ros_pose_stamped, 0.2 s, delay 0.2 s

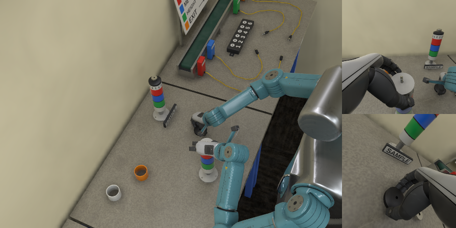R 580 -187 15, 0 0 -100, 87 -49 0, 50, tips 15 14 124, 21 80 125, 4 80 125. L 453 12 238, 23 -55 -81, -92 -38 0, 66, tips 15 -6 124, 21 -87 125, 4 -88 125. Base. Camera 85 775 1554, 34 -51 -79, -89 -44 -10
right_pose: {position: {x: 0.5802, y: -0.1871, z: 0.0146}, orientation: {x: 0.863, y: 0.506, z: 0.000, w: 0.001}}
right_gripper: {position: 0.0503}
right_thumb: {thumb_x: 0.0152, thumb_y: 0.0144, thumb_z: 0.1243}
right_index: {index_x: 0.0215, index_y: 0.0798, index_z: 0.1253}
right_middle: {middle_x: 0.0040, middle_y: 0.0796, middle_z: 0.1252}
left_pose: {position: {x: 0.4534, y: 0.0124, z: 0.2382}, orientation: {x: 0.790, y: -0.528, z: 0.260, w: 0.172}}
left_gripper: {position: 0.0665}
left_thumb: {thumb_x: 0.0152, thumb_y: -0.0059, thumb_z: 0.1245}
left_index: {index_x: 0.0214, index_y: -0.0871, index_z: 0.1253}
left_middle: {middle_x: 0.0037, middle_y: -0.0877, middle_z: 0.1251}
base: {forward: 0.0000, left: 0.0000, turn_left: 0.000}

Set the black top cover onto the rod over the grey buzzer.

right_pose: {position: {x: 0.5775, y: -0.1832, z: 0.0508}, orientation: {x: 0.858, y: 0.514, z: -0.001, w: 0.000}}
right_gripper: {position: 0.0355}
right_thumb: {thumb_x: 0.0165, thumb_y: 0.0339, thumb_z: 0.1213}
right_index: {index_x: 0.0209, index_y: 0.0663, index_z: 0.1235}
right_middle: {middle_x: 0.0042, middle_y: 0.0729, middle_z: 0.1242}
left_pose: {position: {x: 0.4432, y: 0.0410, z: 0.2574}, orientation: {x: 0.790, y: -0.528, z: 0.260, w: 0.173}}
left_gripper: {position: 0.0652}
left_thumb: {thumb_x: 0.0154, thumb_y: -0.0060, thumb_z: 0.1244}
left_index: {index_x: 0.0214, index_y: -0.0867, index_z: 0.1253}
left_middle: {middle_x: 0.0037, middle_y: -0.0871, middle_z: 0.1251}
base: {forward: -0.0001, left: -0.0002, turn_left: 0.000}
